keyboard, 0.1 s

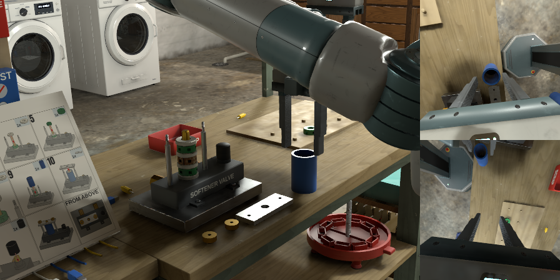R 288 299 1416, 0 100 0, -73 0 68, 56. L 182 434 1205, 0 100 1, 73 0 -68, 73. Base. Camera 538, -1 32 95, 100 4 0

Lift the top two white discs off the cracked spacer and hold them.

L> a18 r14 s4 x13
